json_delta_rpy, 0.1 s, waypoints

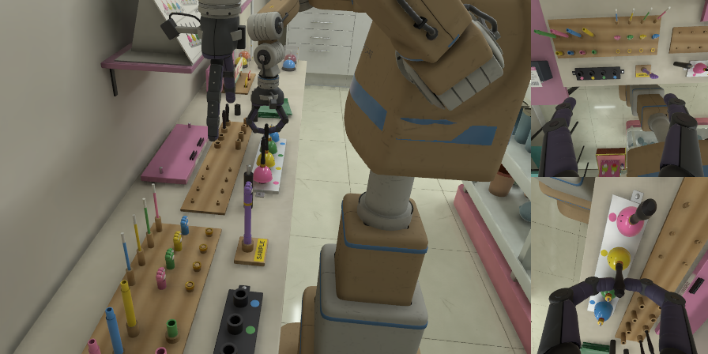R 315 -292 126, 0 0 -100, 97 24 0, 8, tips 0 -13 129, 0 12 130. L 342 225 408, 0 0 -100, 0 -100 0, 126, tips 0 75 146, 0 -74 147. Base. Camera 216 854 677, 7 -85 -52, -99 -10 3

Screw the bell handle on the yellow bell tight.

{"right": {"position": {"x": -0.4, "y": 0.3, "z": 0.8}, "rotation": {"roll": 0.0, "pitch": 0.0, "yaw": -9.9}, "grip": 0.00, "thumb": {"thumb_x": 0.0, "thumb_y": 6.4, "thumb_z": -4.3}, "index": {"index_x": 0.0, "index_y": -11.1, "index_z": -6.7}}, "left": {"position": {"x": -0.2, "y": 0.2, "z": 0.2}, "rotation": {"roll": 0.0, "pitch": -0.1, "yaw": 0.0}}, "base": {"forward": 0.0, "left": -0.1, "turn_left": 0.0}}
